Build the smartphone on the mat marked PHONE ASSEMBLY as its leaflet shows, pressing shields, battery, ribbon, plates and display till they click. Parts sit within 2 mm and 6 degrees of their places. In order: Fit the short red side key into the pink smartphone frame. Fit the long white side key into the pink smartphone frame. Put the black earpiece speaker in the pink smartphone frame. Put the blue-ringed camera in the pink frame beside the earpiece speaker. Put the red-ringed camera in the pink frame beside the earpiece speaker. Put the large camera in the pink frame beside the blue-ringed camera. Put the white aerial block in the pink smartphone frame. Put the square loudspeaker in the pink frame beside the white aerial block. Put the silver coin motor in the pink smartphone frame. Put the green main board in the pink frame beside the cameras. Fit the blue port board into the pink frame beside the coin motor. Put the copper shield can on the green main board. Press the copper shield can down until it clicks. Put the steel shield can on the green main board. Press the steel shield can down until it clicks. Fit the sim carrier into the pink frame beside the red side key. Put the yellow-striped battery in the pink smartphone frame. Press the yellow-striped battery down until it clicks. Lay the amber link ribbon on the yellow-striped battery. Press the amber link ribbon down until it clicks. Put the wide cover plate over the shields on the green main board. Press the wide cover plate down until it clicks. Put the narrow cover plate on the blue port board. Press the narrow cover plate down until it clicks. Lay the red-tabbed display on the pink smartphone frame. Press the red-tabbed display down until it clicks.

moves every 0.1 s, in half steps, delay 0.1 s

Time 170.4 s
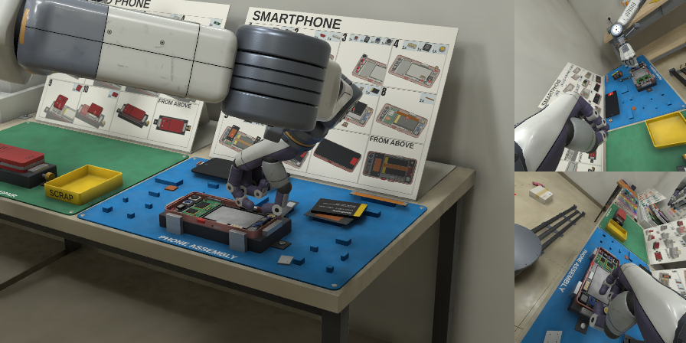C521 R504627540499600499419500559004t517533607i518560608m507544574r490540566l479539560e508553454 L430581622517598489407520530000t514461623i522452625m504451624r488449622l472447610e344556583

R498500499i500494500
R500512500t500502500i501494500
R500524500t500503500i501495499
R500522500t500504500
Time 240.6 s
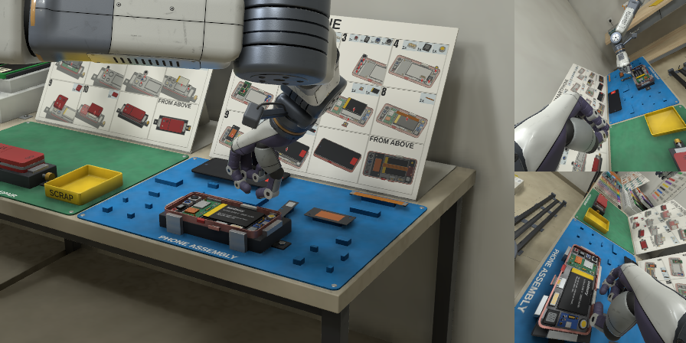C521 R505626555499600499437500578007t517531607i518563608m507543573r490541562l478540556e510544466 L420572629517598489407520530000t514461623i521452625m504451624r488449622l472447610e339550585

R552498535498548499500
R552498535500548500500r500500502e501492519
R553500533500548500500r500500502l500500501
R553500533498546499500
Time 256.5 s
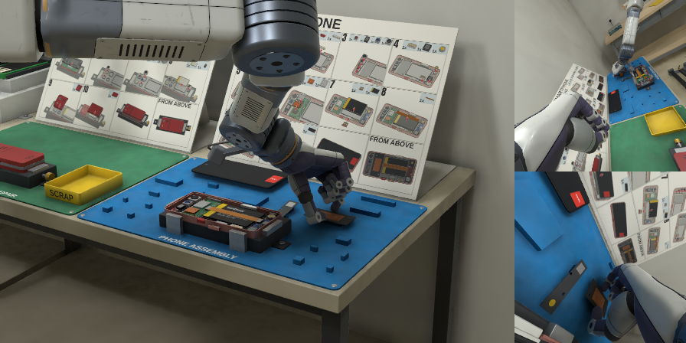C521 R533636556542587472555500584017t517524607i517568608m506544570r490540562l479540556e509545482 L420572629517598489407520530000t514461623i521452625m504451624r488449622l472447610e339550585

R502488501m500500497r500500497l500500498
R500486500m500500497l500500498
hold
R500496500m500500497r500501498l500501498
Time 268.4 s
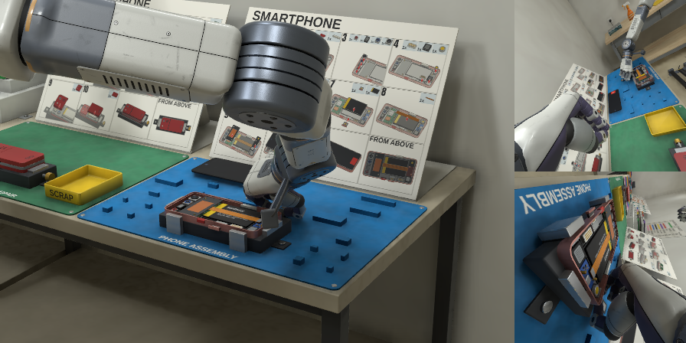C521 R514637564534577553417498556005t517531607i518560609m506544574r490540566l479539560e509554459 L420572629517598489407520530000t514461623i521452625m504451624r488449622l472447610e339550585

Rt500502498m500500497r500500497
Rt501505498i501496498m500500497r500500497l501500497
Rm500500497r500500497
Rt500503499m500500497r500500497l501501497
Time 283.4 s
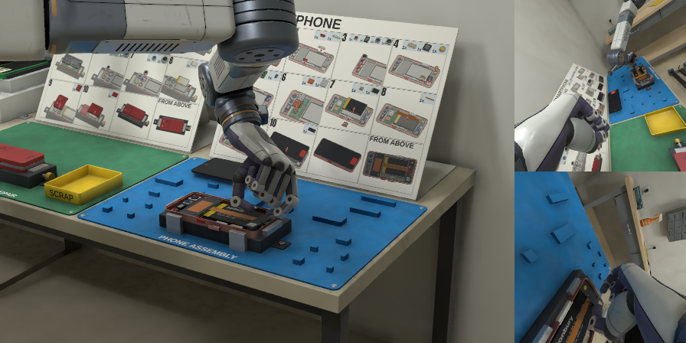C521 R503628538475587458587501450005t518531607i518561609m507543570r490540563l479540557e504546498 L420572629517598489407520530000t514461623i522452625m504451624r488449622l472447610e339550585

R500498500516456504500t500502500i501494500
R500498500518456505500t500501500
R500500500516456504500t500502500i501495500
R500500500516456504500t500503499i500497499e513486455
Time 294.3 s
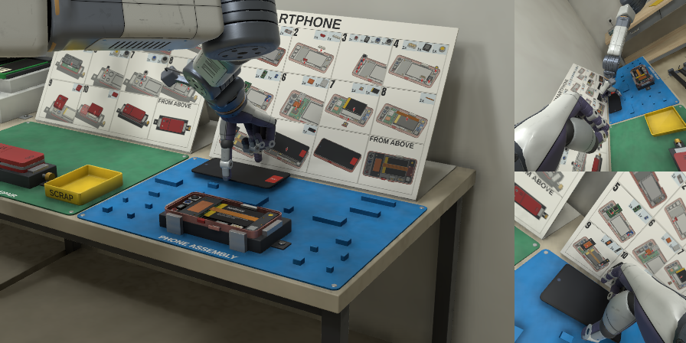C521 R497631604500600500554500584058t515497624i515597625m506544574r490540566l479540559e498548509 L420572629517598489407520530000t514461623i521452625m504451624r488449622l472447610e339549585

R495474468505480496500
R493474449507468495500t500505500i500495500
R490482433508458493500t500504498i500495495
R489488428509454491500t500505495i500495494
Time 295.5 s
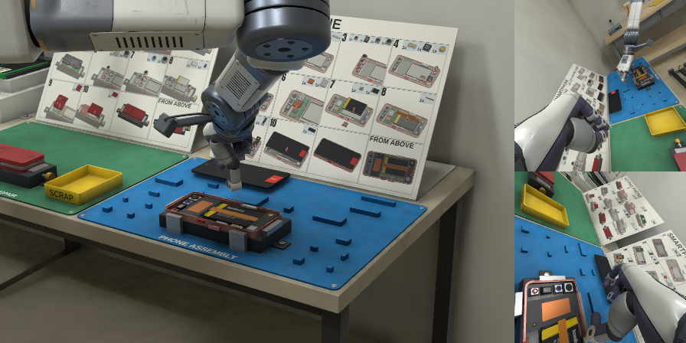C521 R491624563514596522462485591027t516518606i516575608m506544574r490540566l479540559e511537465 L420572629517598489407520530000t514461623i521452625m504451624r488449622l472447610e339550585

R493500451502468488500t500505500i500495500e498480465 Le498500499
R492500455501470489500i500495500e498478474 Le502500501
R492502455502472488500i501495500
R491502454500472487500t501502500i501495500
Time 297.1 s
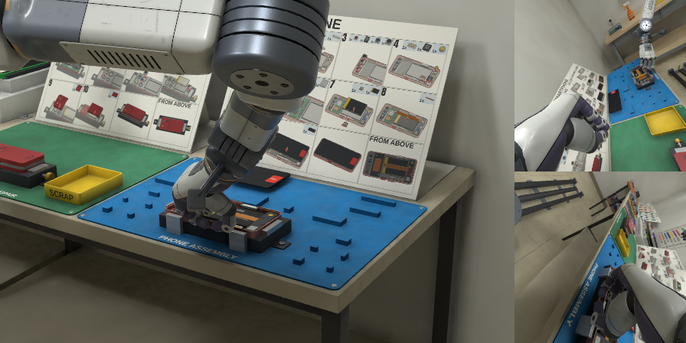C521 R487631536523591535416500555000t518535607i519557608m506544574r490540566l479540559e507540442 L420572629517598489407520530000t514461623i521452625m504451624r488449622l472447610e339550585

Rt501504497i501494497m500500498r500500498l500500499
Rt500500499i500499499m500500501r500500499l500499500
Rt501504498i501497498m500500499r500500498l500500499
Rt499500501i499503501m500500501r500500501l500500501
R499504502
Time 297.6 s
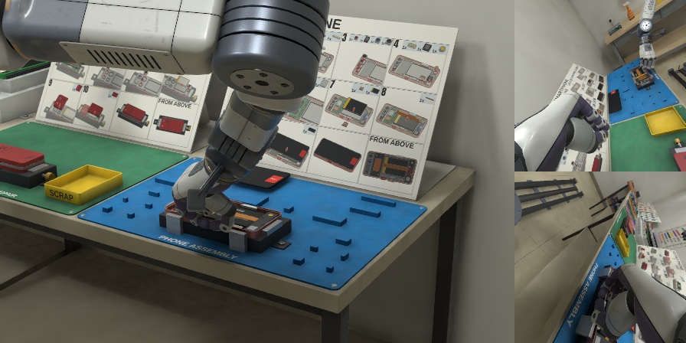C521 R487631536523591535416500555000t518538605i519554606m506544573r490540565l478539559e507540442 L420572629517598489407520530000t514461623i521452625m504451624r488449622l472447610e339550585

R501508503i499503502m500500501
R503508504501498503500t500500501
R502504505 Li500498500
R502500505500500500500
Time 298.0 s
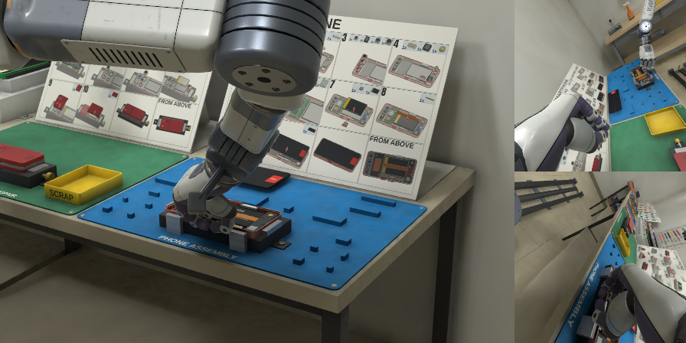C521 R487632537522591536416499554000t517537606i518557608m506544574r490540566l478539560e508539445 L420572629517598489407520530000t514461623i521451625m504451624r488449622l472447610e339550585

R503498506
R505500507
R505500507
hold
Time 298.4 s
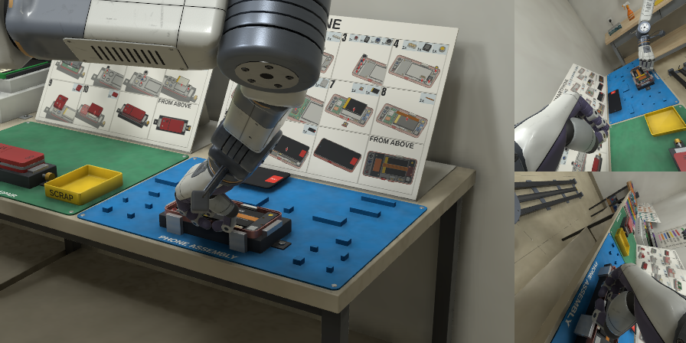C521 R488632538522591535416500554000t518538606i518557608m506544574r490540566l478539560e508539446 L420572629517598489407520530000t514461623i521452625m504451624r488449622l472447610e339550585

hold
R500500500t499499500
R497500496
R493490492
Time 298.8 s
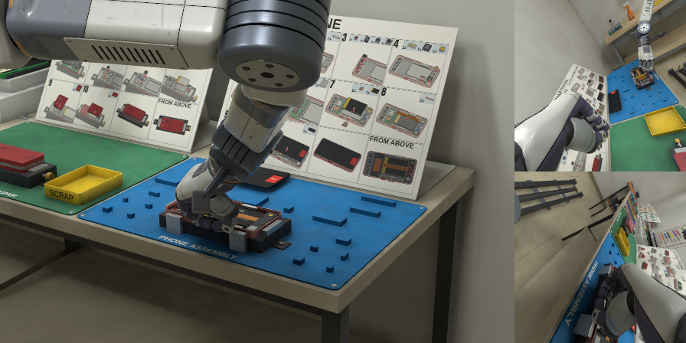C521 R487632538523591536416500554000t517537606i518557608m506544574r490540566l478539560e508539446 L420572629517598489407520530000t514461623i521452625m504451624r488449622l472447610e339550585

R492476489 Li501498500
R496478491
hold
Li500498500
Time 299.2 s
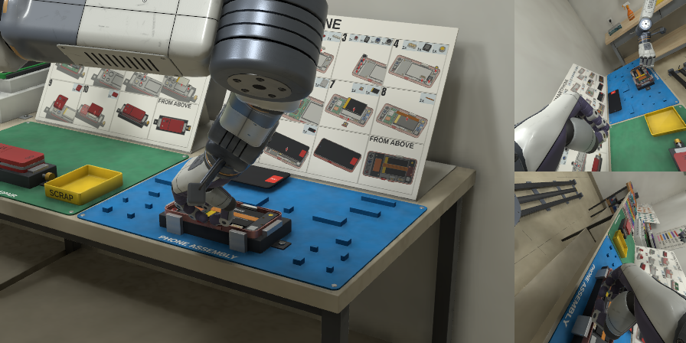C521 R487629536523591536416500554000t517537606i518557608m506544574r490540566l478539560e507540441 L420572628517598489407520530000t514461623i522452625m504451624r488449622l472447610e339550585

hold
R499500502t500496500i499504500
R501494512500508504500t499485500i498516500
R504486530501518512500t498478505i497526507
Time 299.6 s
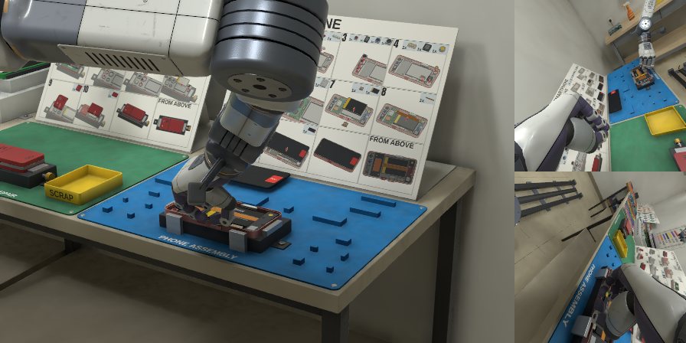C521 R487628537522591535417499556006t517532606i518563608m506544574r490540566l478539560e507540441 L420572629517598489407520530000t514461623i521452625m504451624r488449622l472447610e339550585

R509486550499528515500t499479513i497530516
R511490565499538520500t499475516i499522515e513494552 Le500498500
R511494565499540520500t500480512e510498553
R509498559498538517500t500488505i500505502e507502551
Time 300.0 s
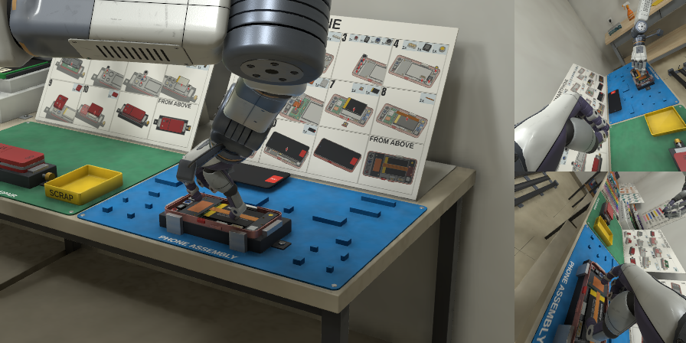C521 R488626549518594529435489575053t515501624i515594625m506544574r490540566l478539560e509538451 L420572629517598489407520530000t514461623i521452625m504451624r488449622l472447610e339549585

R510496558499536515500t502496501e504504548
R509500555499534515500t499499500e502512542
R509500555497536514500t500501500
R512500563497540514500t498505501
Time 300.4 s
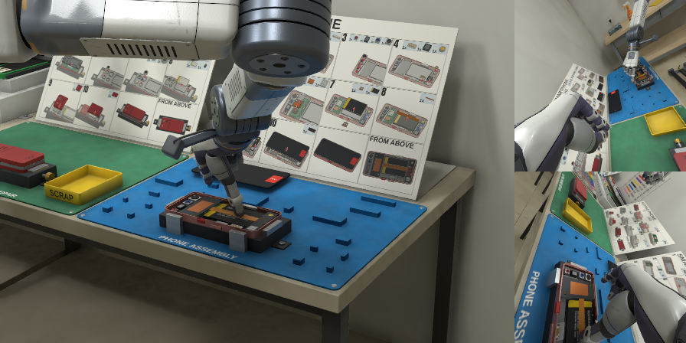C521 R490625561515596522458486590063t516493624i515597625m506544574r490540566l478539560e510540461 L420572628517598489407520530000t514461623i521452625m504451624r488449622l472447610e339549585

R513500568498542517500t499505501
R516500572498546517500
R514500571495548513500t500501500
R514502576495548513500t497509502
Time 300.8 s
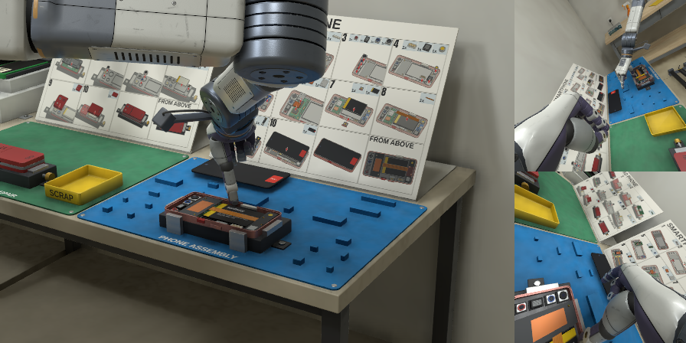C521 R493625577509599514496487599062t515493624i515597625m506544574r490540566l478539560e510546473 L420571628517598489407520530000t514461623i521452625m504451624r488449622l472447610e339549585

R514510576495546513500t499509502
R514506576493546512500t500502500
R513504573493548510500e478516583
R512506570491548509500 Li501497500
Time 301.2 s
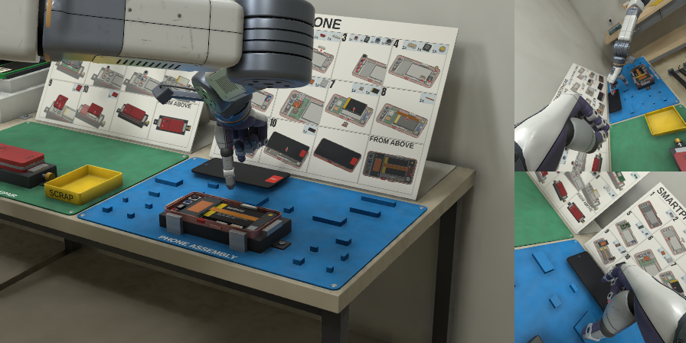C521 R496627593503600506531493595058t515497624i515597625m506544574r490540566l478539560e506551489 L420572629517598489407520530000t514461623i521452625m504451624r488449622l472447610e339549585

R512510570491546509500t500499500
R509518559493538505500
R507522542494526503500
R505518521497516501500
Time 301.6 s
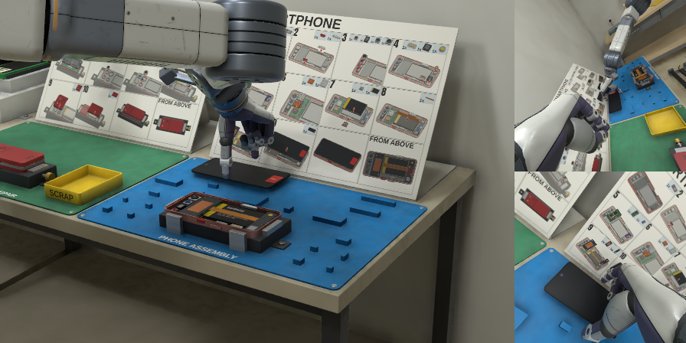C521 R497631604499600500552500585059t515497624i515597625m506544574r490540566l478539560e499555505 L420572629517598489407520530000t514461623i522452625m504451624r488449622l472447610e339549585

hold
hold
hold
Li500498500
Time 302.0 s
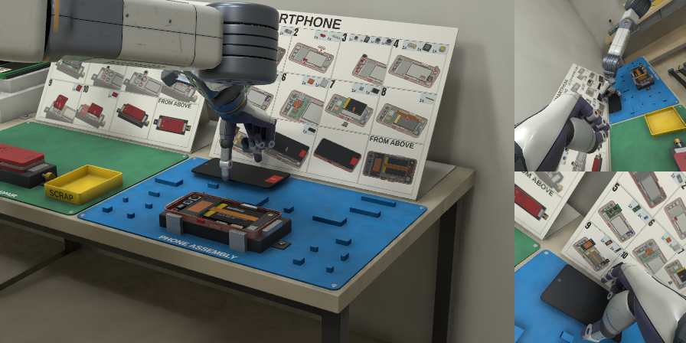C521 R497631604500600501555500584059t515497624i515597625m506544574r490540566l478539560e498556506 L420572629517598489407520530000t514461623i522452625m504451624r488449622l472447610e339549585

hold
hold
R501506498
R501510498
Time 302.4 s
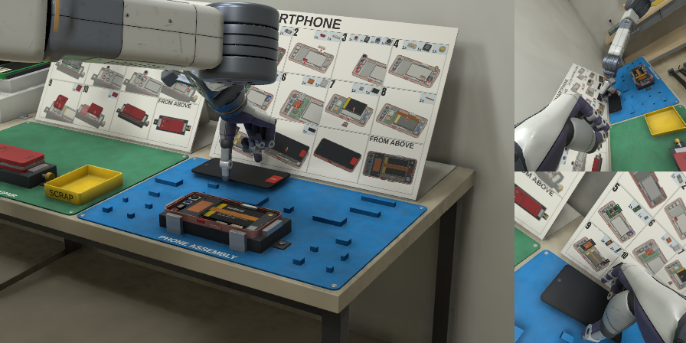C521 R497632604500600501554500584059t515497624i515597625m506544574r490540566l478539560e498556506 L420572629517598489407520530000t514461623i521452625m504451624r488449622l472447610e339549585

R500512500497498501500
R500510500
R500508500500500500500
R500506500
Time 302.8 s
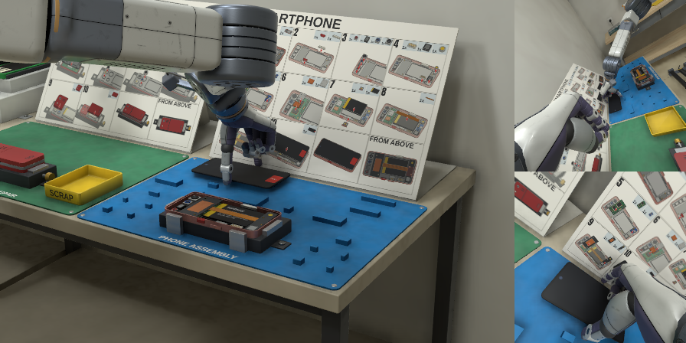C521 R497634604500600500554500584059t515497624i515597625m506544574r490540566l478539560e498557506 L420572629517598489407520530000t514461623i521452625m504451624r488449622l472447610e339549585

hold
hold
Rt500505500i500495500
hold
Rt500504500i500496500
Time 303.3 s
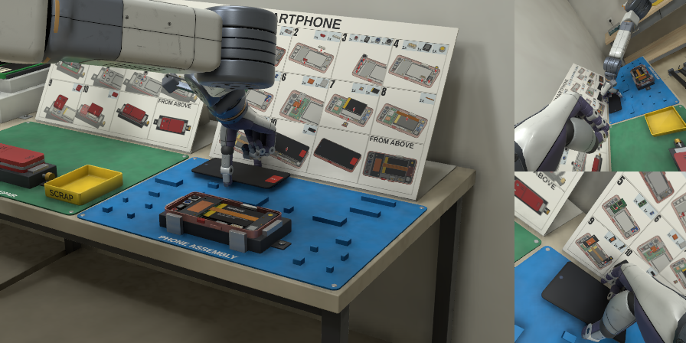C521 R497634604500600500554500584053t515500624i515593625m506544574r490540566l478539560e498557506 L420572629517598489407520530000t514461623i521452625m504451624r488449622l472447610e339549585

Ri500496498
Rt500503500i500497500
Rt500510501i500492501m500500498r500500498l501500498
Rt501516501i501487502m500500497r500500497
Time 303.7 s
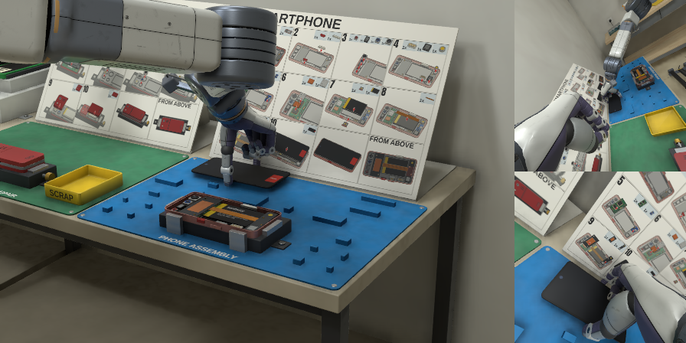C521 R497634604500600500554500584051t515501624i515592625m506544574r490540566l478539559e498557506 L420572629517598489407520530000t514461623i521452625m504451624r488449622l472447610e339549585

Ri501485501m500500497r500500497l501500497
Rt500515500i501484501m500500497r500500497
Rt500515500i501484500m500500497r500500497l501500498
Rm500500497r500500497l501500498
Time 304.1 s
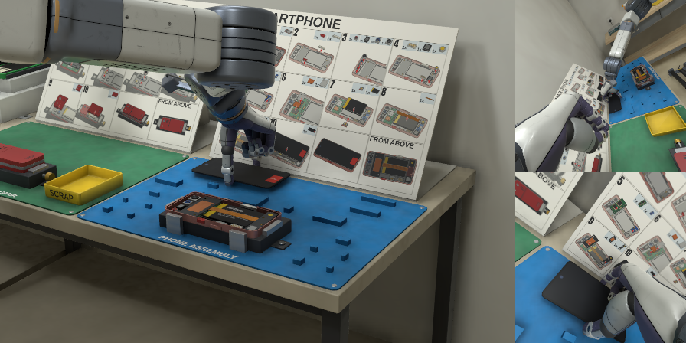C521 R497634604500600500554500584050t515502625i515591626m506544569r490540562l479539556e498557506 L420572629517598489407520530000t514461623i521452625m504451624r488449622l472447610e339549585

Rm500500497r500500497l500500498
hold
Ri501485500m500500497r500501497l500500498
R500492500
R499482497m500500497r500501498l500501498
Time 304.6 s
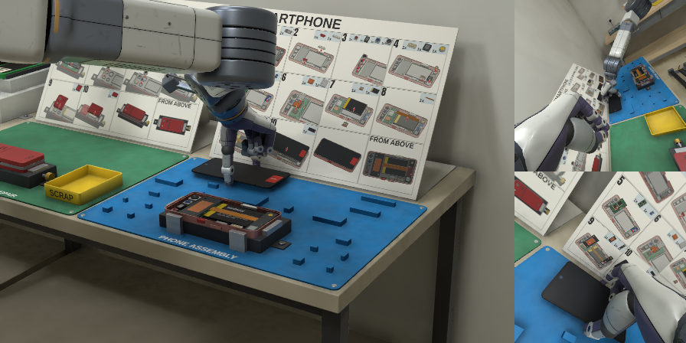C521 R497633604500600500554500584050t515502625i515591625m506544565r490541558l479540553e498557506 L420572629517598489407520530000t514461623i521452625m504451624r488449622l472447610e339549585

R499464486
R498452470e523470469
R494452440t501516500m500501499r500501499l500501499e533468443
R491460411e537470422
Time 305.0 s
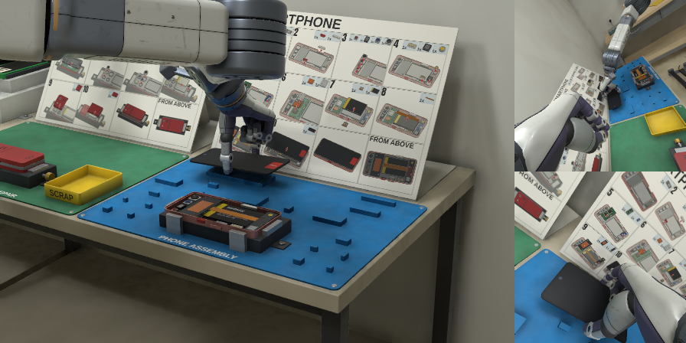C521 R496624595500600500554500584050t515502625i515591625m506544563r490542557l478541551e503552499 L420572629517598489407520529000t514461623i521452625m504451624r488449622l472447610e339549585

R491472395
R488482391r499501499
R488490391
R489496390 Li500497500
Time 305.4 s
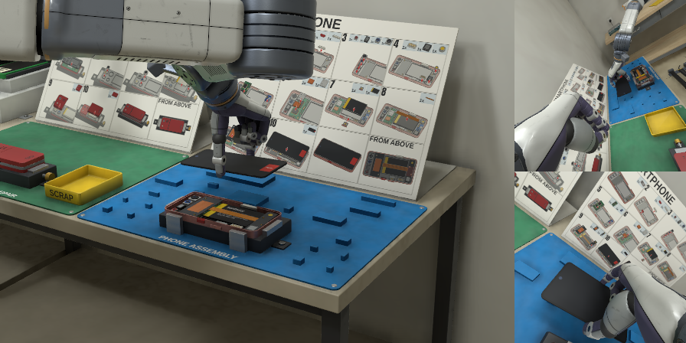C521 R494620574500600501554499584050t515502625i515591625m506545563r490542556l478541551e509548478 L420572629517598489407520530000t514461623i521452625m504451624r488449622l472447610e339549585

R489502390
R487506393
R489512415
R494518444
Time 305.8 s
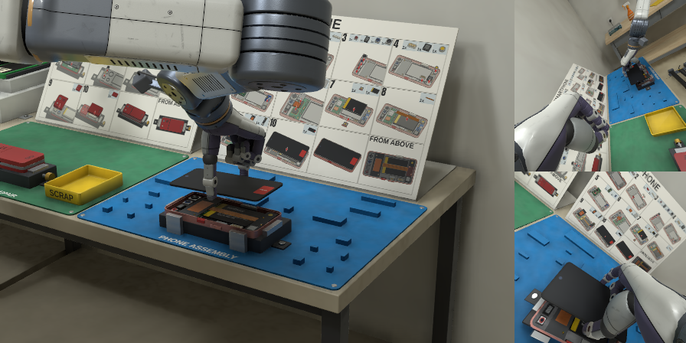C521 R492622551500600501554500584050t515502625i515591625m506545563r490543556l478541551e510545459 L420572628517598489407520530000t514461623i521452625m504451624r488449622l472447610e339549585

R497524471
R499526493
R502518501
hold
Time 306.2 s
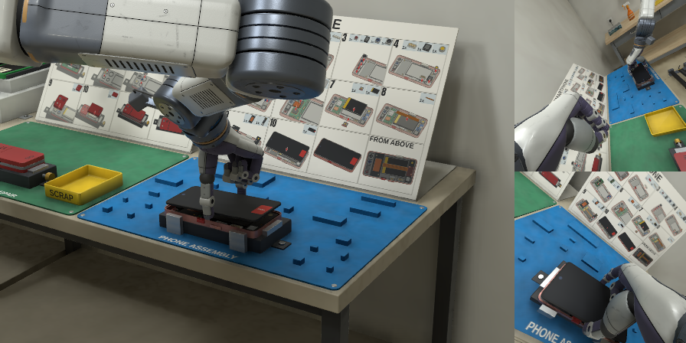C521 R492626549500600500554500584050t515502625i515591625m506545563r490543556l478541551e510545457 L420572629517598489407520529000t514461623i521452625m504451624r488449622l472447610e339549585

hold
hold
R498500499501500503500
R496500498503500504500
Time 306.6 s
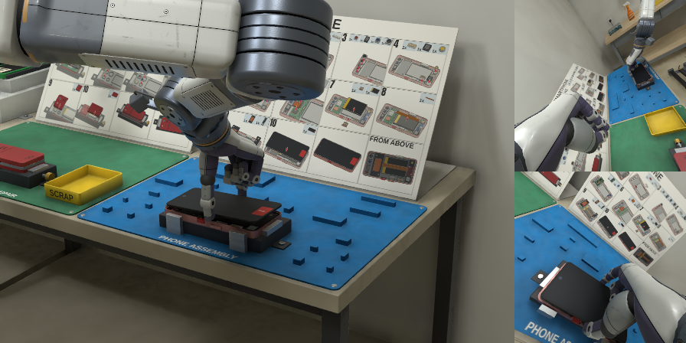C521 R491626549498600500554500584050t515502625i515591625m506545563r490543556l478541551e510545457 L420572629517598489407520530000t514461623i521452625m504451624r488449622l472447610e339549585

R499502497503500504500
R499502497
R500502500
R500504500
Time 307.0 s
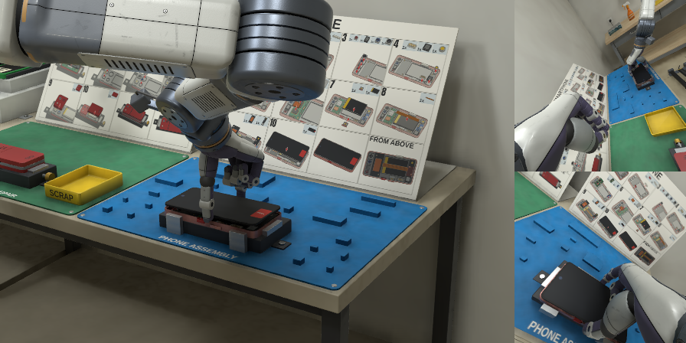C521 R491626549497600501554500584050t515502625i515591625m506545563r490543556l478541551e510545456 L420572629517598489407520530000t514461623i521452625m504451624r488449622l472447610e339549585

hold
hold
hold
hold
R500498500501502503500
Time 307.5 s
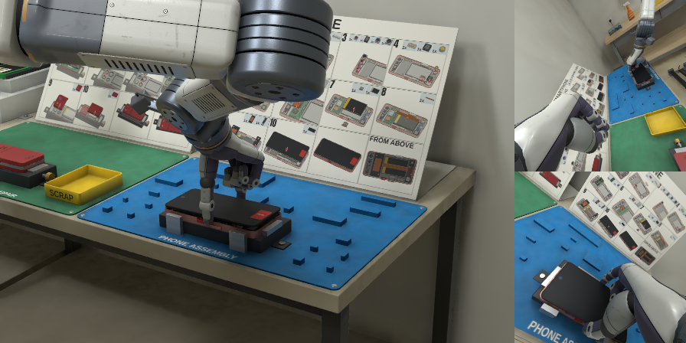C521 R491627549497600501554500584050t515502625i515591625m506545563r490543556l478541551e510545457 L420572629517598489407520530000t514461623i521452625m504451624r488449622l472447610e339549585

hold
R502500501500500500500t502515500
hold
R500500500
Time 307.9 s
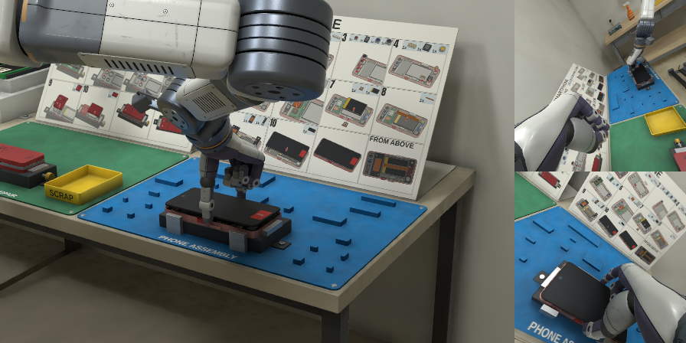C521 R491627549497600502554501584051t516502625i515591625m506545563r490543556l478541551e510545456 L420572629517598489407520530000t514461623i521452625m504451624r488449622l472447610e339549585

hold
hold
hold
hold
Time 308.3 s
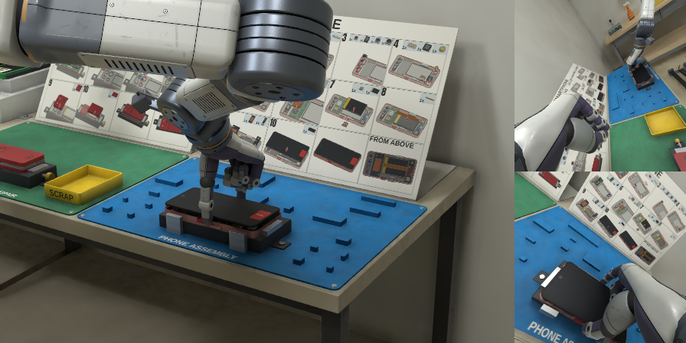C521 R491627549497600502554501584051t516502625i515591625m506545563r490543556l478541551e510545456 L420572629517598489407520530000t514461623i521452625m504451624r488449622l472447610e339549585

Li501498500
R500500500500498500500
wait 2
R501498498
hold
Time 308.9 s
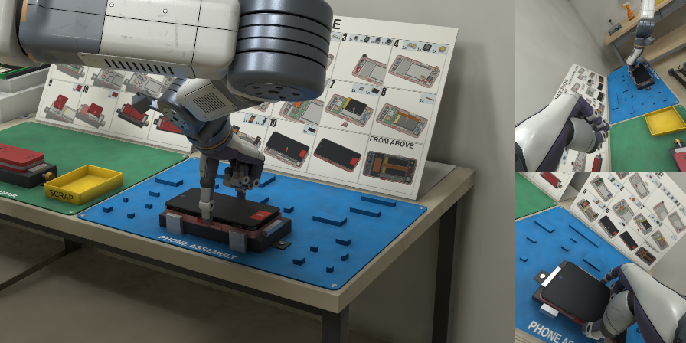C521 R491627549497600501554501584051t516502625i515591625m506545563r490543556l478541551e510545456 L420572629517598489407520530000t514461623i522452625m504451624r488449622l472447610e339549585

Rt499516500
hold
hold
hold
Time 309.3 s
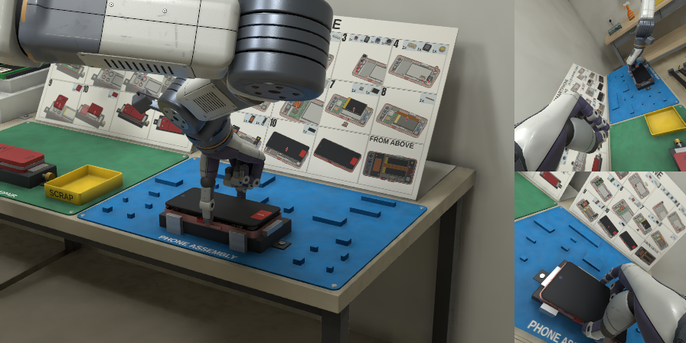C521 R491626549497600502554501584050t515502625i515591625m506545563r490543556l478541551e510545456 L420572629517598489407520530000t514461623i522452625m504451624r488449622l472447610e339549585

hold
R502500501
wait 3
R497502501 Li500498500
R497502501502502501500
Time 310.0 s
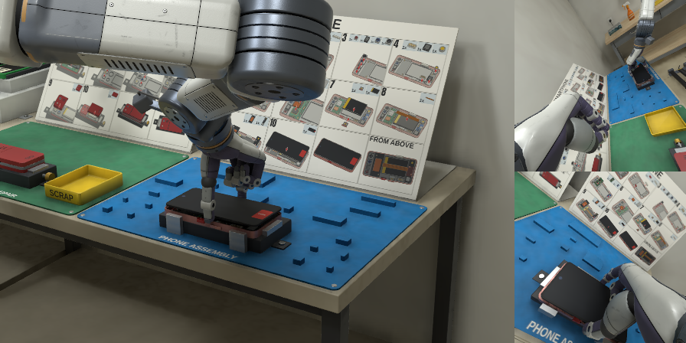C521 R492627549497600502554501584050t515502625i515591625m506545563r490543556l478541551e510545456 L420572629517598489407520530000t514461623i522452625m504451624r488449622l472447610e339549585

hold
hold
Rt501515500
hold
hold
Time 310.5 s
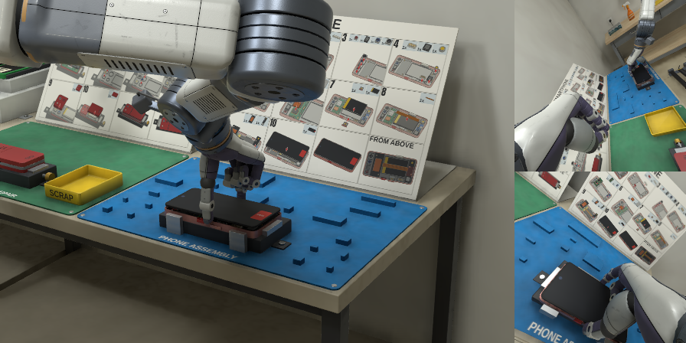C521 R491627549496600502554500584051t515502625i515591625m506545563r490543556l478541551e510545456 L420572629517598489407520530000t514461623i522452625m504451624r488449622l472447610e339549585

Rt501508501i500493501
R500498500t500501500i500501500
R500494500t500498500i500502500
R500492500t499497500i500502500
R500490500t500498500
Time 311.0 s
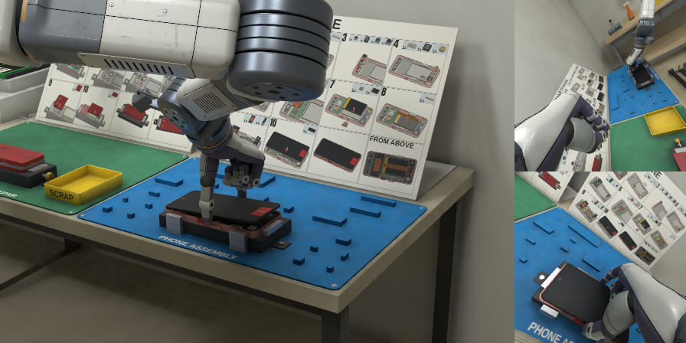C521 R491626549496600502554500584055t515499625i515594625m506545563r490543556l478541551e510545456 L420572629517598489407520530000t514461623i522452625m504451624r488449622l472447610e339549585

R500490500t500504500i500495498m500499512r501498510l501498509
R497494501497500496500t500504500i500495499
R496496503495500493500t500504499i500494494
Rt500504495i500495492
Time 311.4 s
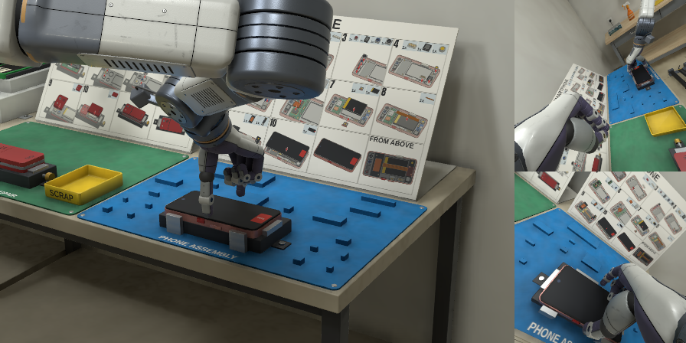C521 R491624549499600501554500584047t515503624i515588623m506544574r491540565l479539560e510545457 L420572629517598489407520530000t514461623i522452625m504451624r488449622l472447610e339549585

R499500502499500497500t500505492i500496492
Ri500496492
Rt500504492i500496492
Rt500506491i500496493
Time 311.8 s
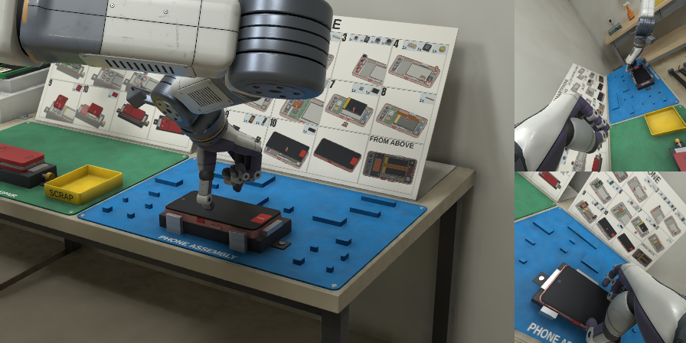C521 R491624549500600500554500584038t515509616i515581611m506544575r491541566l479539560e510545457 L420572629517598489407520530000t514461623i522452625m504451624r488449622l472447610e339549585

Rt501506492i501495496
Rt501505494i501495498
Rt501504497i501496500
Rt501504498i501495500
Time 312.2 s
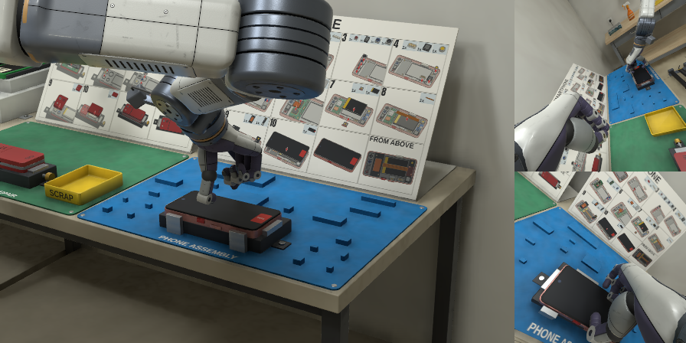C521 R491624549500600500554500584027t516517607i516575607m506544575r491541566l479539560e510545457 L420572629517598489407520530000t514461623i522452625m504451624r488449622l472447610e339549585

Rt500505499i500495500
Rt500505500i500495500
Ri500495500
Ri501495500
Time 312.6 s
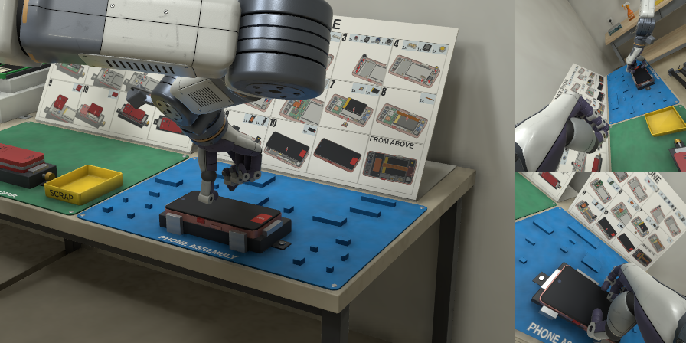C521 R491624549500600500554500584019t516522606i517569608m506544575r491541566l479539560e510545457 L420572629517598489407520530000t514461623i522452625m504451624r488449622l472447610e339549585

Rt501501500i501495500
Rt501503500i501495500
Rt500504500i500495500
Rt500505500i500495500
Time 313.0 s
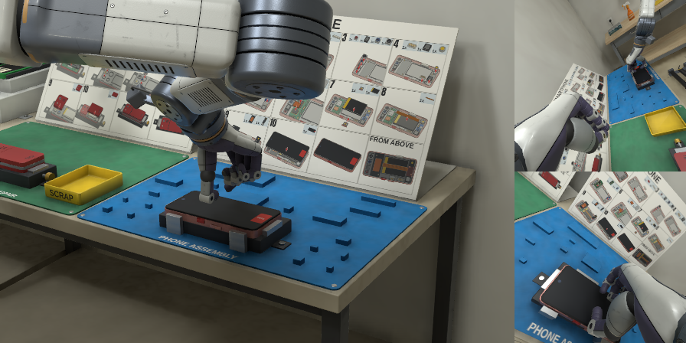C521 R491624549500600500554500584012t517526607i518562608m506544574r491541566l479539560e510545457 L420572629517598489407520530000t514461623i522452625m504451624r488449622l472447610e339549585

Rt500504500i500495500
Rt501504500i501495500 Li500497500
Rt501504500i501495500
Rt500504500i500495500
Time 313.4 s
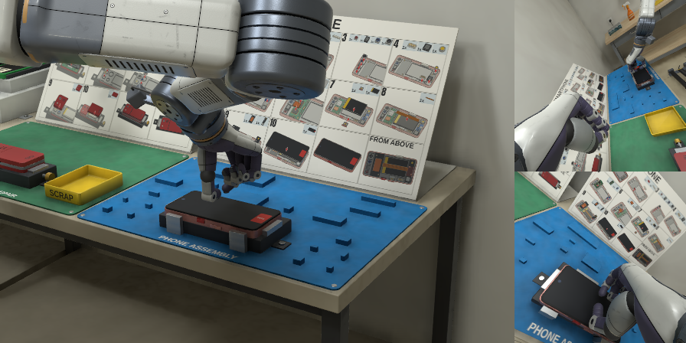C521 R491624549500600500554500584004t518531607i519556608m506544574r491541566l479539560e510545457 L420572629517598489407520530000t514461623i521452625m504451624r488449622l472447610e339549585

Rt500504500i501495500
Rt500504500
Rt500504500i500497500
Rt500504500
